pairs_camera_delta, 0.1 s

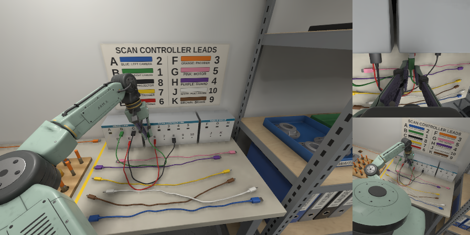R -133 74 637, 24 81 53, 96 -28 0, 14. Base. Camera 490, 0 -87 -49

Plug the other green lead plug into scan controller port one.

position x=-1 y=-4 z=+7 rotation rx=+0.5 ry=-0.4 rz=+1.0 grip=-14
